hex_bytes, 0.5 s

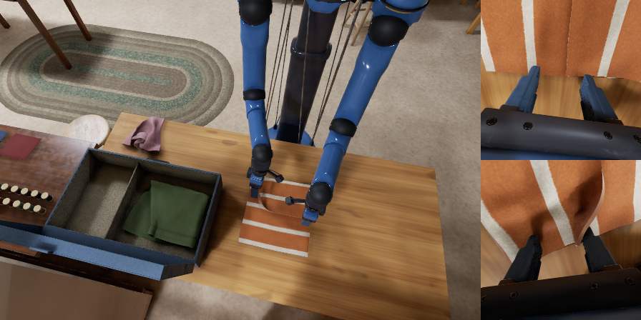R 52 1134 477, -8 97 -23, -30 -24 -92, 57. L 246 1090 347, 0 100 0, 31 0 95, 57. Base. Camera 1170, -1 88 48, 100 1 0

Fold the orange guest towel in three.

814A365E58408087BE7BB7D769B6CF8787F877D87E800800800
